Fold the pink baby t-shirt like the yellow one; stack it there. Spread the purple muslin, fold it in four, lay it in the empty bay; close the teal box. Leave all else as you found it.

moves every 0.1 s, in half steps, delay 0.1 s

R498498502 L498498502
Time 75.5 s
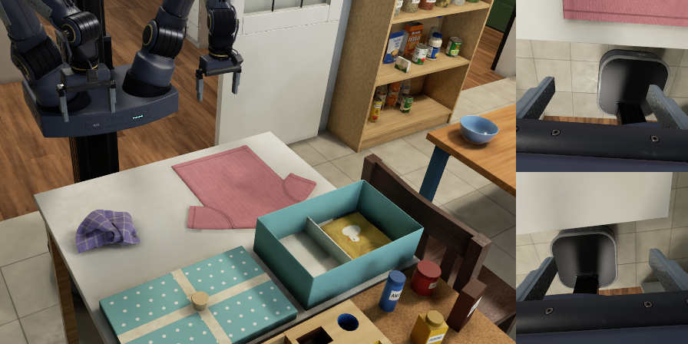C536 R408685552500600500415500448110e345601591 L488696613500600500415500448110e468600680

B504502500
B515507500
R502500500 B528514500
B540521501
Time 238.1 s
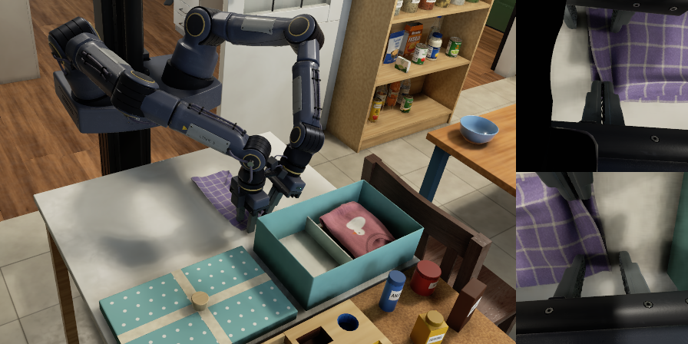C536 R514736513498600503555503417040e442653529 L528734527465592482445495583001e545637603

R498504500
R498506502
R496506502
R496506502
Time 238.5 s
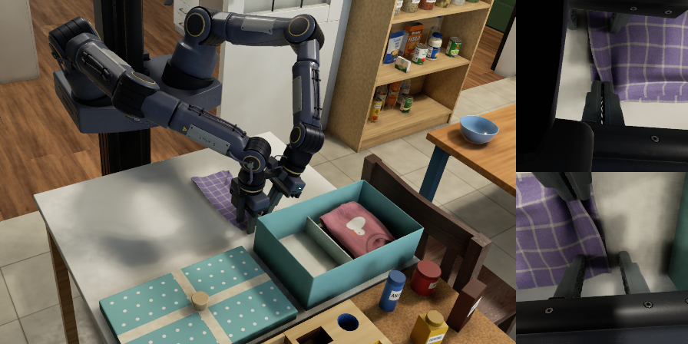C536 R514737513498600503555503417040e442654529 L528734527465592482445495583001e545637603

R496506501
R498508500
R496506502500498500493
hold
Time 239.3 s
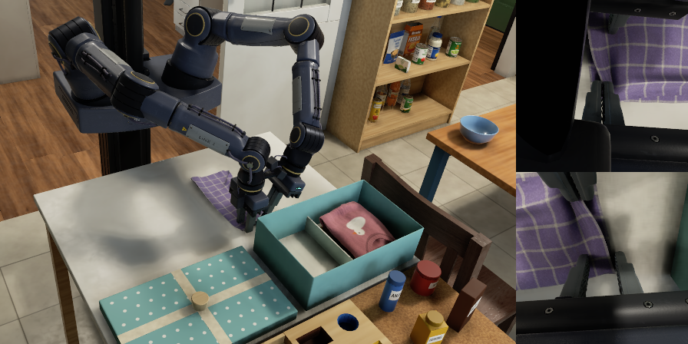C536 R514737514498600503556503417020e442654528 L528734527465592482445495583001e545637603

R494504503500500500493
R493504505
R493506505500500500496
R493504505
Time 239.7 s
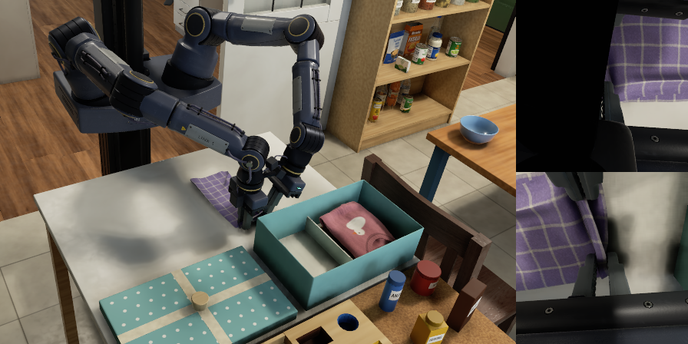C536 R513737514498600503556503417010e441653528 L528734527465592482445495583001e545637603

R495504505500500500495
R495506507500500500495
R495506507
R495504507
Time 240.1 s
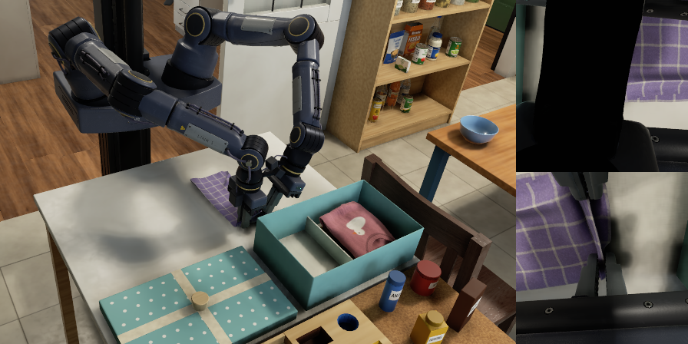C536 R513737515499600503556503417008e441653527 L528734527465592482445495583001e545637603

R495504505
hold
hold
R497506504
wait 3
R495504505
R495500505501500496500 L498494502499498496500
R495492505501500492500 L496488502497498494500
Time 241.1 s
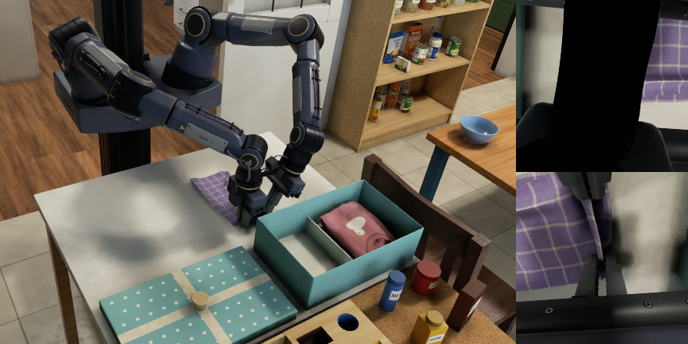C536 R512737515499600503556503417008e439652527 L528734527465592482445495583001e545636603

R495484505503500490500 L494484503497500494500
R495478505503500490500 L495482505499500496500
R495476507503500490500 L495480507499500496500
R493476509503500490500 L493480509499500494500
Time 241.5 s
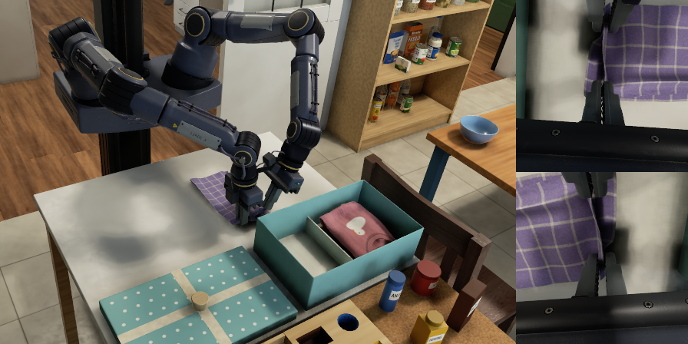C536 R512734516506600504556500417008e434648523 L528731527469593481444498583001e544631604

R492474513504500487500 L491480511499500494500
R488474514504500487500 L490480513499500494500
R486474516503500490500 L488478516
R484474518501498492500 L486478518499500496500
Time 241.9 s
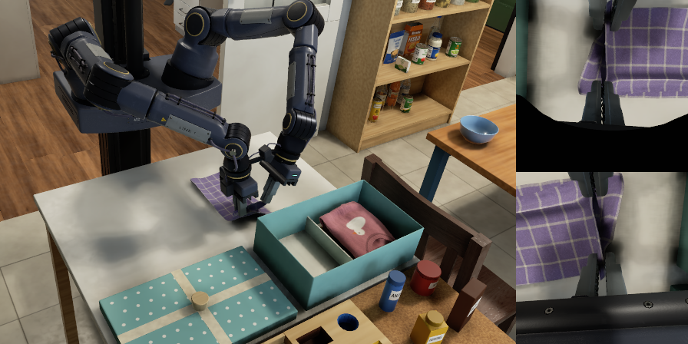C536 R510729519515599507556497417008e426644519 L526726530473594480444501583001e543625606

R484476520501498494500 L486480520498500496500
R483478522499500496500 L484480520498500496500
R483480524498500496500 L483484524498500498500
R479482525498500498500e483482496 L481484525498500498500
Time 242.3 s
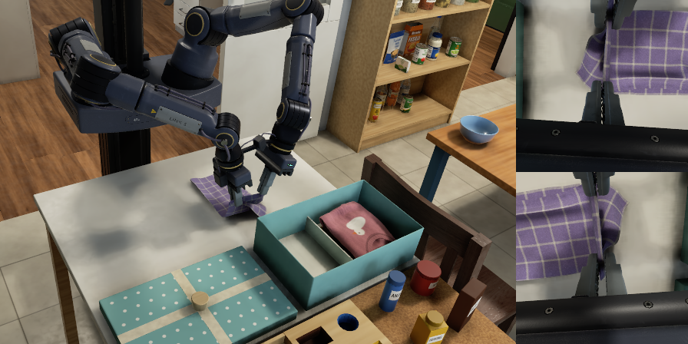C536 R507724523519598507556495417008e421638518 L523722534475595479444504583001e542619610

R479484525498500498500e483484496 L483486524496500499500
R481488525498500498500e490484499 L483490524
R481490525498500498500e492484501 L483492524498500498500
R483492524496500499500e492486501 L483492524498500496500
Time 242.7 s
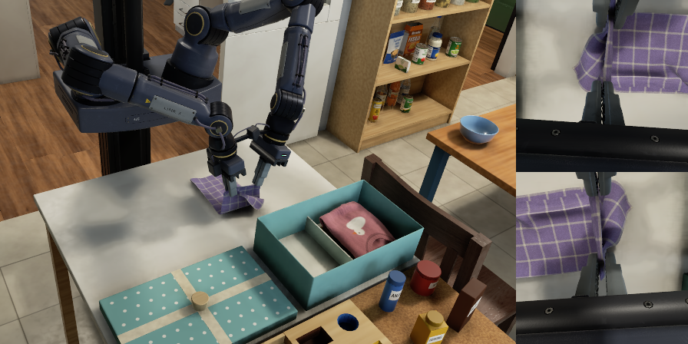C536 R503721529521598505556492417008e418634518 L519720539476594477444506583001e541614613

R484494520 L484494520
R484496518498500498500 L486496518498502498500
R489498509
hold
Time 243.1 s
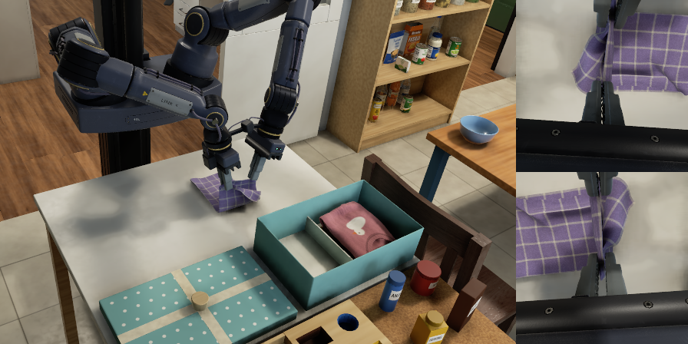C536 R500720533522598502556489418008e416631518 L517719543477594475445509583001e540611615

hold
hold
hold
L498498502
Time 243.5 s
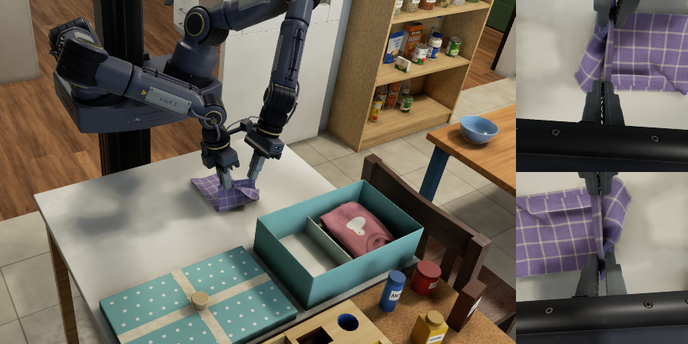C536 R500720533522598503556490418008e416631518 L517719543477594475445508583001e540611615

R497498504 L497498504498498498500
R490496513496500497500 L488496516493498495500
R481494525489502491500 L481496525489500491500
R478494529487500490500 L476498531489500489500
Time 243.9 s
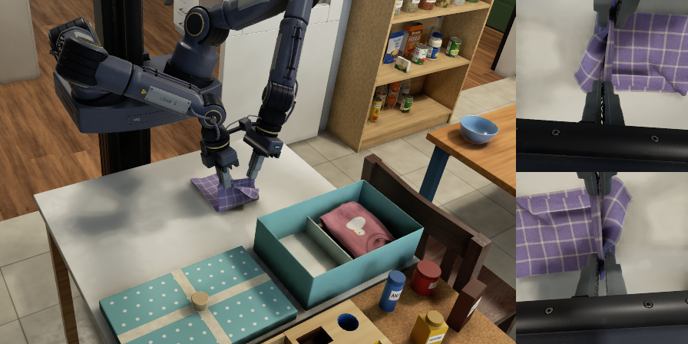C536 R499720534524597500555487418008e415628519 L515719545480594472444513582001e538607616

R476496531489500489500 L476500531489500489500
R476500531489500491500 L474504532489500489500
R474504532489500491500 L472508534489500491500
R474510532489500491500e501488504 L472510534489500491500
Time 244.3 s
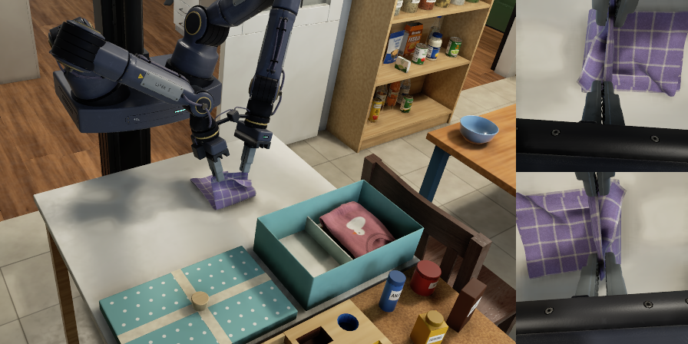C536 R494720541531595491554475420008e415621521 L510720552487592464446524581001e527598612

R474512532489500491500 L474512532489500491500
R474516530489500491500 L474516532489498491500
R476520529487500492500 L478520529489498491500
R479522527487500492500 L481522525487500490500
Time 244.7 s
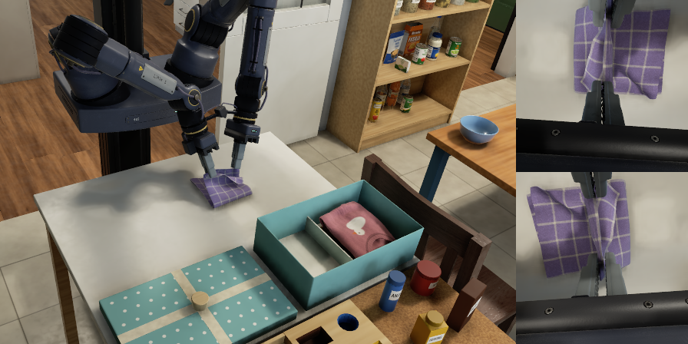C536 R488723547537591483552464422008e417622522 L504723559492589456447534578001e508594598

R481524523487500492500 L485524522487500490500
R482526520489500493500 L486526520487500492500e454542437
R486528518489500493500 L486528518487500492500e464550440
R488528514487500492500 L488528516487500492500e475558445
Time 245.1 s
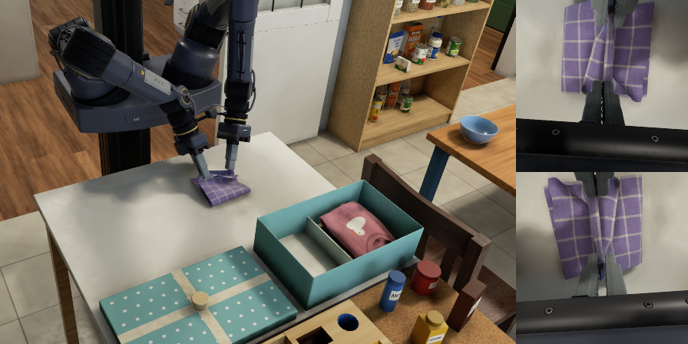C536 R485729552542587474550454426008e422630520 L501729563498585447450545574001e497603584

R491524511489500491500 L491524511489500491500
R495514507493500495500 L497514506
hold
R498498502 L498500502
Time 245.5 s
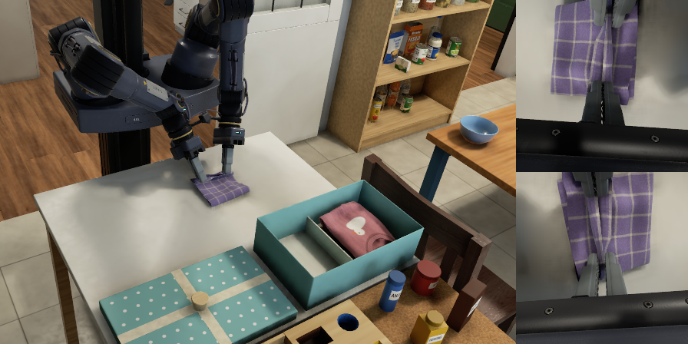C536 R483733554546583469547447430008e424636520 L499733565502582442452551571001e495610578

hold
hold
R498498502502500502500 L499498504500500502500
R499498504502500504508 L499498504502500502514
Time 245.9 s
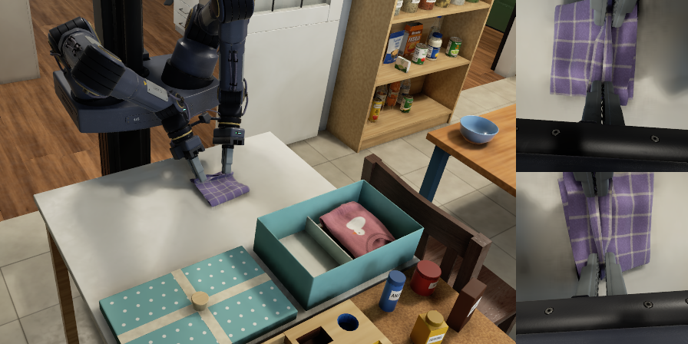C536 R483733554546583469548448429008e424636520 L499733565501582442452551571001e495610578

R499498504502500504500 L499498504502500502500
R496500502504500503509 L498500502504500503516
R495500507511500507500 L495500507511500509500
R492502513520500512500 L492500513520500512500
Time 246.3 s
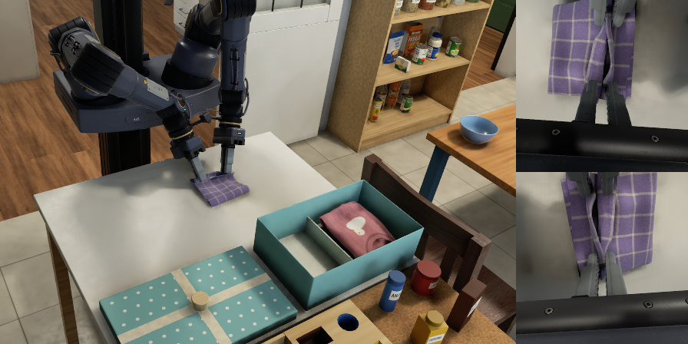C536 R482733555543587473549453427017e423634520 L499733566498584446450545574017e497607581

R488502518524500515500 L488502520524500515500
R486502520526500517500 L485504522526500517500
R485502526526500517500 L485504524526500517500
R483502526526500517500 L483500526526500517500
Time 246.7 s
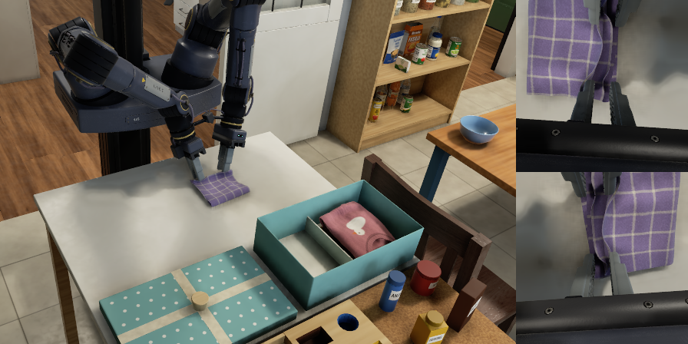C536 R480734559532594491554474420017e420629520 L496734570487592463446525580017e506602588

R483498528526500515500 L483498528526500515500
R485492524522500513503 L485492526522500513503
R487482522518500512500 L485482522518500512500
R486472516513500510507 L490472517515500508504
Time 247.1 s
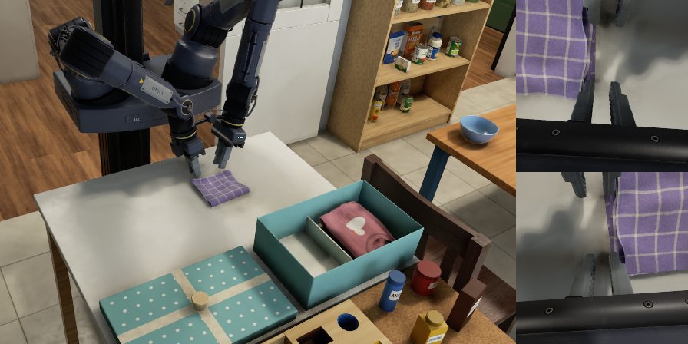C536 R477732564522597507556493417017e418626521 L493732576478595479444505583021e521601601

R482470504507500507500e473488495 L497472510510500503500
R479474493501500504503 L501478504506500497500
R474476485499502504500 L502482498503500496500
R471474482499502504503 L503480496503500496504
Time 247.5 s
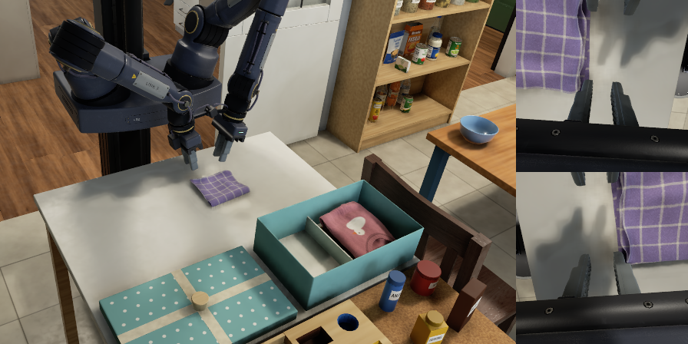C536 R473726563518598509555498417027e412622520 L493727577479596484444501583021e526598609

R469472478499500504500 L507480491505500495500
R464470474497500504504 L506482487505500495500
R460468471497500504500 L508482481505498495500
R460470469499502504503 L509482477503498496505
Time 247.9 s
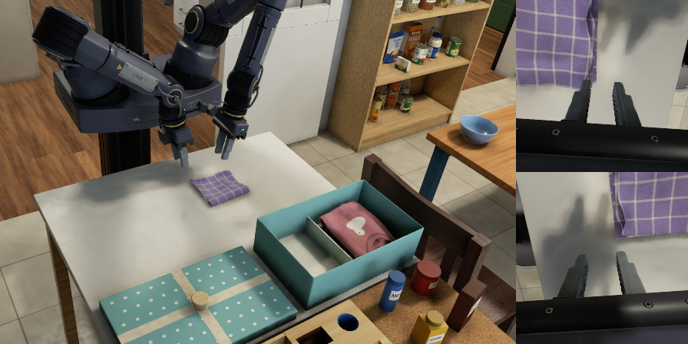C536 R465720558515599507555498417034e403615521 L495723573482598488443500582025e526597611

R457470467499502506500 L509486473503500496500
R455470467497500506503e444478507 L510488468505500495500
R455470465497500504500e443480509 L511490462505500495500
R457472463499502504504e443478511 L511492460505498495503
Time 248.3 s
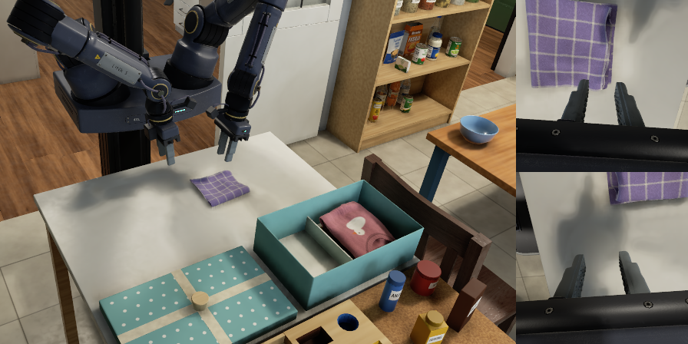C536 R456713550511599506555499416040e390609523 L498721566486599492443498582030e526598610

R457474463499502504500e447480515 L511496460505498495500
R457474463497500506503e450480517 L511498458505500495500
R457476465497500506500 L511500458503500494500
R459478467497500504503 L511502458503500494504
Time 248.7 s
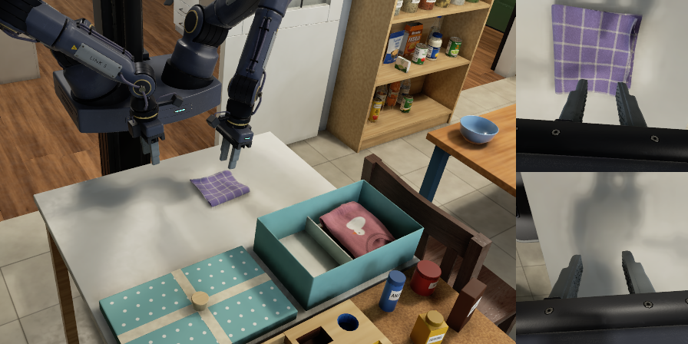C536 R446708541507600504554500416047e379605527 L500720557489599496443497582033e525601605

R462480469497502504500 L511506460505500495500
R466482470499502504504 L509508463505498495500
R470484472499500504500 L508508465503498496500
R473486475497500504503 L506508467503500494505
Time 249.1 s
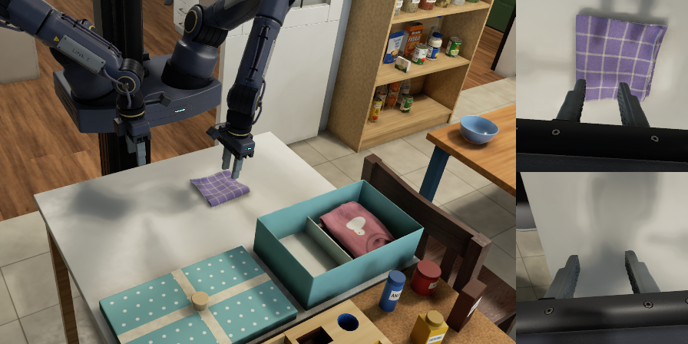C536 R439704534504600503554500416054e372601531 L502722548493600500442496581037e523605598

R477490479497502506500 L506510471503500494500
R482492482499502506503 L505510475505500495500
R486496486499500504500 L506510481503500496500
R489496489496500502500 L502508486501500496500
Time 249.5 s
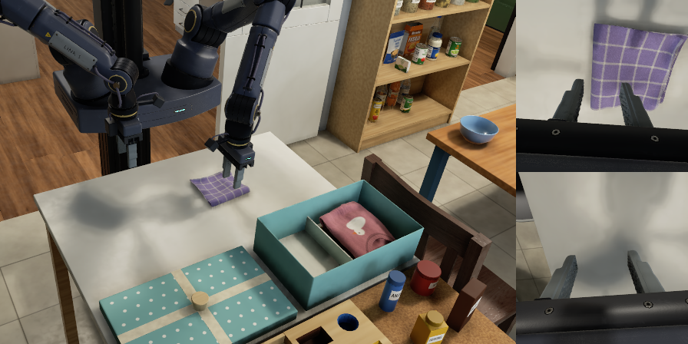C536 R435703530501600501553501415060e370600533 L503724542497600503442496581042e521609593

L501504494502498498500
hold
R500500502500500502500 L500500502
hold
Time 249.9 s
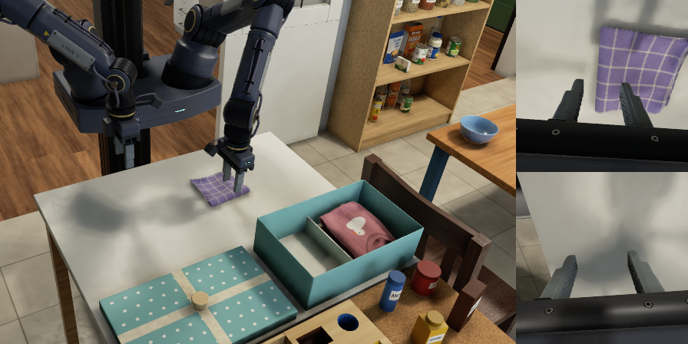C536 R434702529499600500553500415060e370599534 L504725541498600504441496581042e520610591

hold
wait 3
R502498504 L502498502
hold
hold
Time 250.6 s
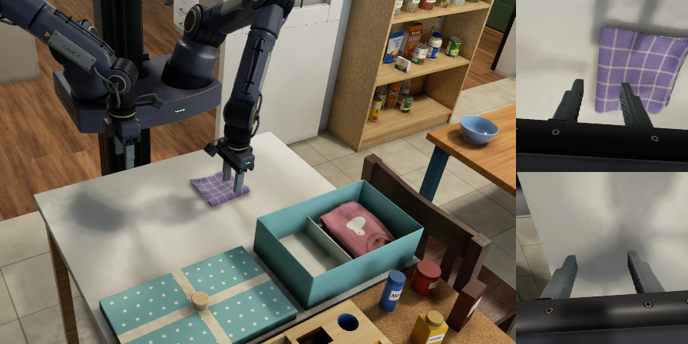C536 R434702529499600500553501415060e370599533 L504725541498600504441496581042e520610591

hold
L499508504
L499520504500502500500
L499528504
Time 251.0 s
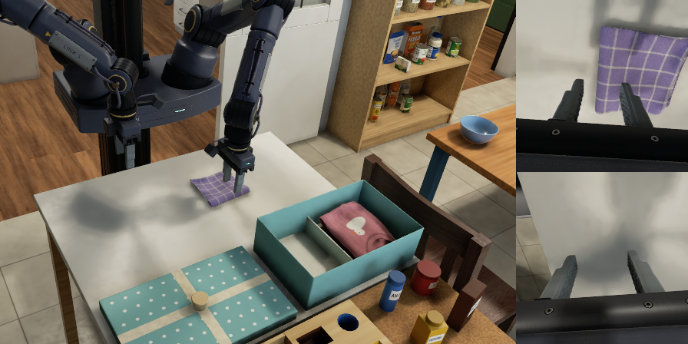C536 R434702529499600500553501415060e370599533 L504727541498600504441495581042e520611590

L498528502500500502500
L498528502
L498524502502500500500
L499518504
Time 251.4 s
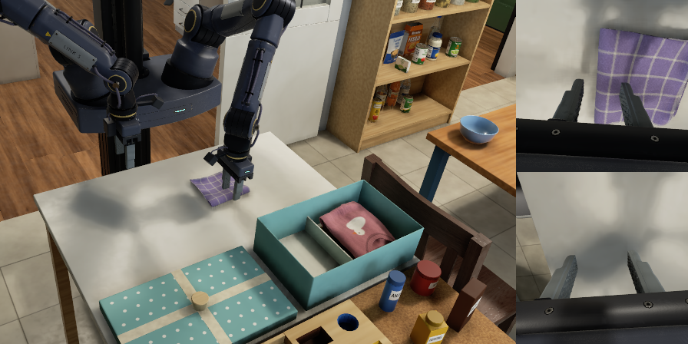C536 R434702529499600500553501415060e370599533 L503734541497600505442494581042e521616588

L498514502
hold
hold
hold
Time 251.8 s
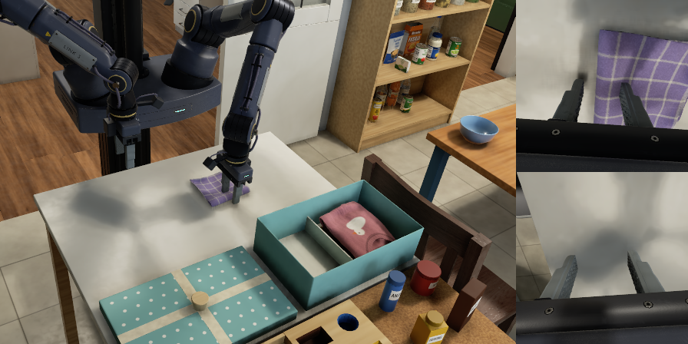C536 R434702529499600500553501415060e370599533 L503736541497600505442494581042e520617587

hold
L500500502
L500504502
L500506502
L500504502
L500504502
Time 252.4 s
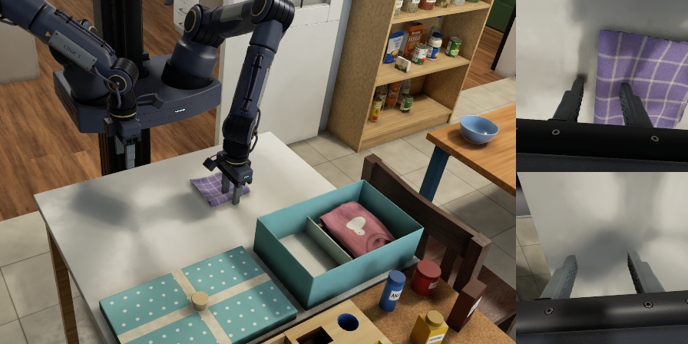C536 R434702529499600500553501415060e370599533 L503737541497600505442494581042e520618586

L498504502
L498504502
L500504502500500502494
L499504504
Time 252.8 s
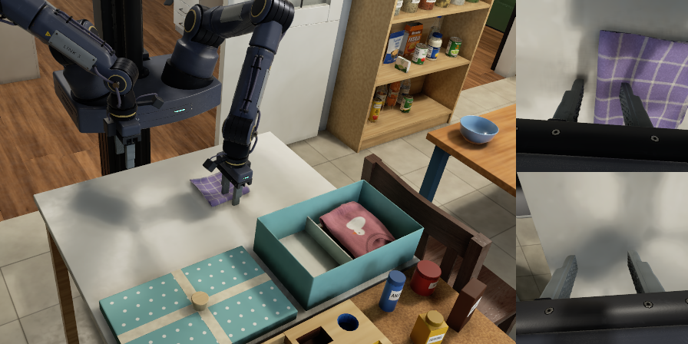C536 R434702530499600500553501415060e370599533 L503737541497600505442495581042e521618586

L499504504500502500487
L497504506
L495504509502500500482
L495504509
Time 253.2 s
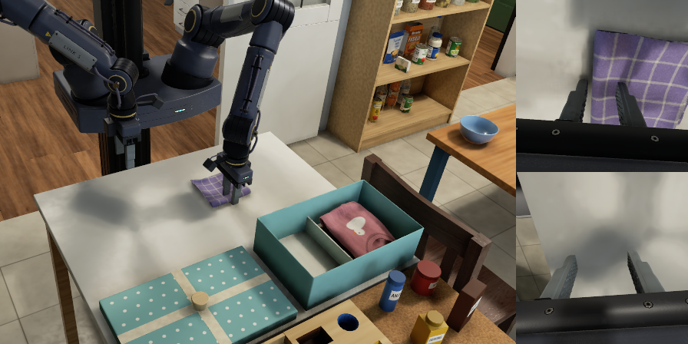C536 R434702529499600500553501415060e370600533 L503737542497600505442494581023e520618586

L495504509500500500492
L495502511
L497504508500500500494
L497504508
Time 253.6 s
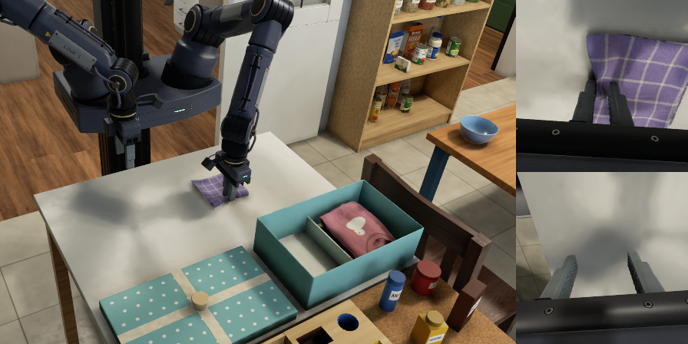C536 R434702529499600500553501415060e370600533 L502737543497600505442494581010e520617586

L497504508500500500495
L495504509
L495504509
L495504509
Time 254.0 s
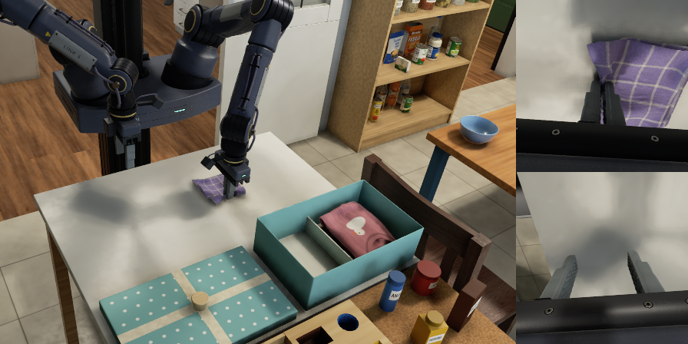C536 R434702529499600500553501415060e370600533 L502737544497600505442495581003e520616586

L497504508
L497504508502500502490
hold
L499504504500500500500
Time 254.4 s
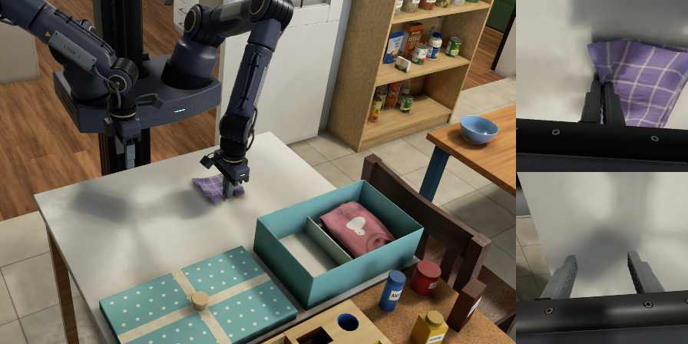C536 R434702529499600500553501415060e370600533 L501737544497600505442494581003e520617587

hold
hold
L499496504
L499490504
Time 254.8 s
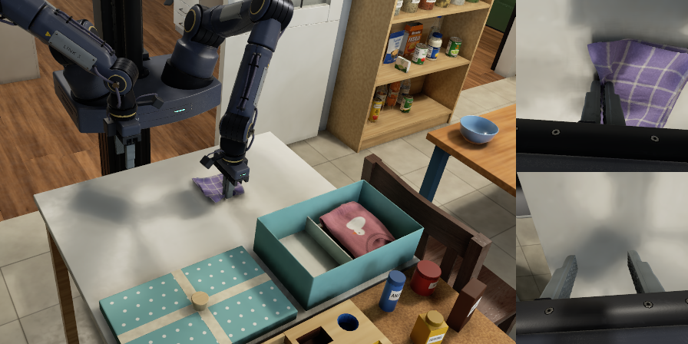C536 R434702529499600500553501415060e370600533 L501737544497600505442494581003e520616587

L499484504
L499476506498498498500
L497470508
L495466511
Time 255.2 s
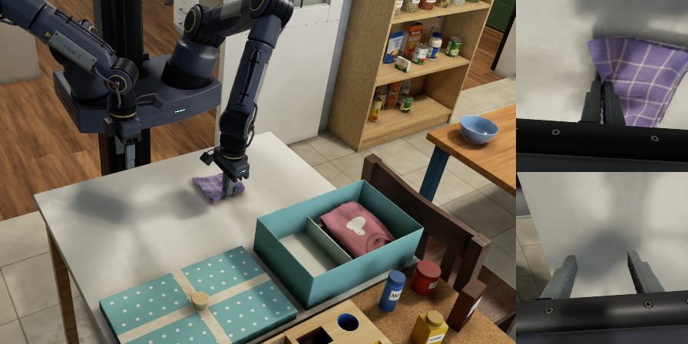C536 R434702529499600500553501415060e370599533 L501733545497600504441495581003e519612589

L496462513
L494460515
L492458517498500498500
L491454521
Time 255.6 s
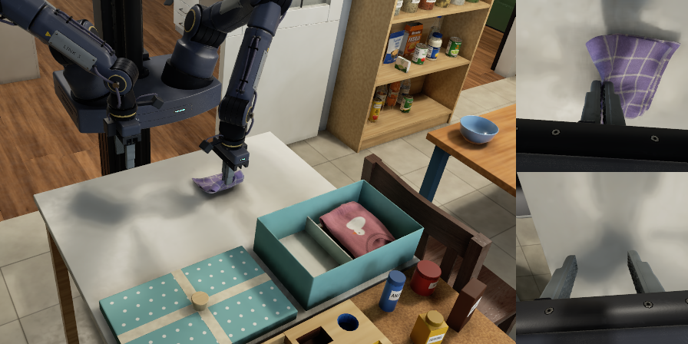C536 R434702529499600500553501415060e370599533 L500725548498600504441496581003e518605594

L491452525
L489452526
L487452526
L487450528498500498500
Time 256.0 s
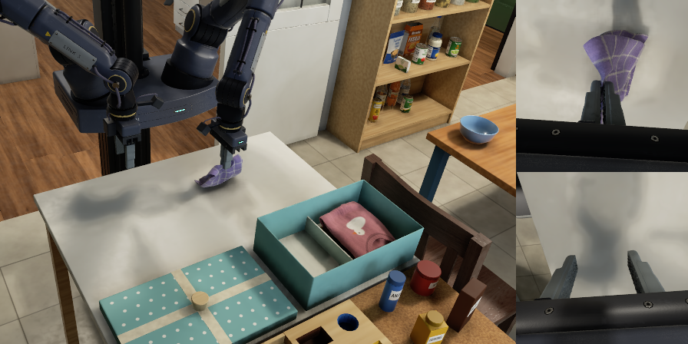C536 R434702529499600500553501415060e370600533 L497714552498600503441497581003e517597602

L489452528
L489454528
L489456526
L491458525500500500500
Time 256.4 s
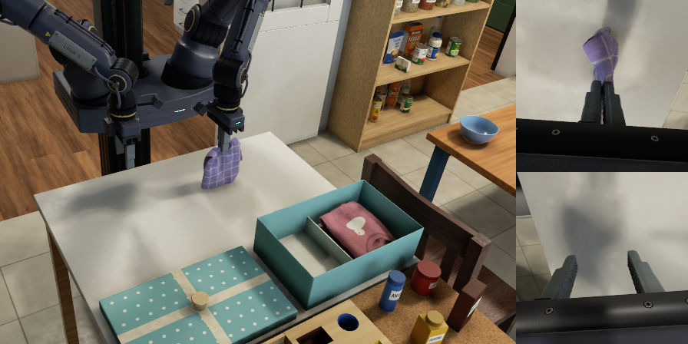C536 R434702529499600500553501415060e370600533 L495704558499600502441498581003e515589610

L493462521
L492466519498500498500
L494472515
L496478513
